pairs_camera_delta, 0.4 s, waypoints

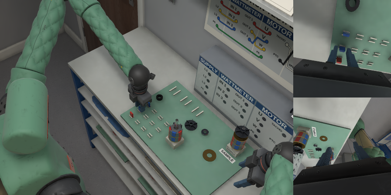R 314 258 1116, -42 42 80, -38 72 -58, 68. L -29 41 1501, 0 62 78, 62 61 -49, 28. Camera 1246, 0 -62 -78

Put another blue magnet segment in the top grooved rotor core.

R: position x=-1 y=+0 z=+0 rotation rx=-0.1 ry=+0.0 rz=+0.0 | L: position x=+1 y=-7 z=-9 rotation rx=+0.1 ry=-0.3 rz=-0.6 grip=-11
